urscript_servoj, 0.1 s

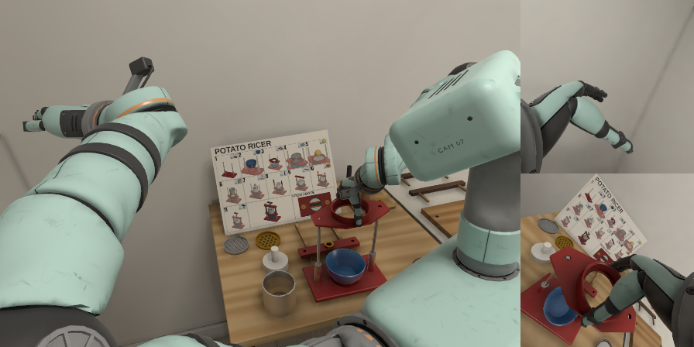R joints 118 61 -94 142 109 -109 161, 374 -135 245, 2 -1 -100, 93 -36 2, 81, tips 14 -11 103, 18 93 102, 4 91 104. L joints 20 138 13 116 86 -72 172, 486 365 576, 92 -13 -36, -21 -96 -20, 81, tips 13 10 103, 18 -89 104, 3 -89 105. Torso joints 259. Base. Camera -83 376 745, 75 -44 -50, -54 -84 -7
servoj([2.0681, 1.0731, -1.6368, 2.4772, 1.9110, -1.8999, 2.8086]) # right
rq_move(0) # right
set_thumb([0.014, -0.011, 0.103]) # right
set_index([0.018, 0.093, 0.102]) # right
set_middle([0.004, 0.091, 0.104]) # right
servoj([0.3458, 2.4115, 0.2280, 2.0279, 1.4940, -1.2589, 3.0032]) # left
rq_move(0) # left
set_thumb([0.013, 0.010, 0.103]) # left
set_index([0.018, -0.089, 0.104]) # left
set_middle([0.003, -0.089, 0.105]) # left
set_torso([0.259])
set_base([0.000, 0.000, 0.0000])

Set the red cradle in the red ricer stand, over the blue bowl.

servoj([2.0639, 1.0856, -1.6275, 2.4832, 1.9009, -1.8946, 2.7966]) # right
rq_move(16) # right
set_thumb([0.012, 0.002, 0.105]) # right
set_index([0.017, 0.079, 0.106]) # right
set_middle([0.004, 0.084, 0.105]) # right
servoj([0.3449, 2.4121, 0.2284, 2.0277, 1.4938, -1.2586, 3.0036]) # left
